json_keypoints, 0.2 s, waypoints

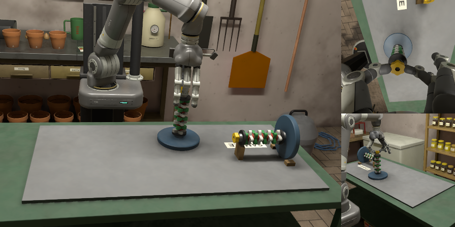R 546 275 216, 0 0 -100, 99 -13 0, 28, tips 0 -28 157, 30 95 176, 0 23 160, -30 95 176. Base. Camera 1807 -28 713, -89 19 -41, 16 98 9
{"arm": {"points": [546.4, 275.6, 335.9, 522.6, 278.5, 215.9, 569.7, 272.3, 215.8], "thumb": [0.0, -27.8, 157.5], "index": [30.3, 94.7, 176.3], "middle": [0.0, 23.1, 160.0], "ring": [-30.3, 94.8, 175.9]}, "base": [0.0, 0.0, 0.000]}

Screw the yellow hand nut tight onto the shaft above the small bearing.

{"arm": {"points": [545.9, 275.6, 335.8, 531.4, 284.5, 215.9, 559.8, 266.7, 215.8], "thumb": [0.0, -22.5, 155.3], "index": [30.3, 95.1, 176.1], "middle": [0.0, 13.4, 155.8], "ring": [-30.3, 94.4, 176.1]}, "base": [0.4, 0.0, -0.001]}
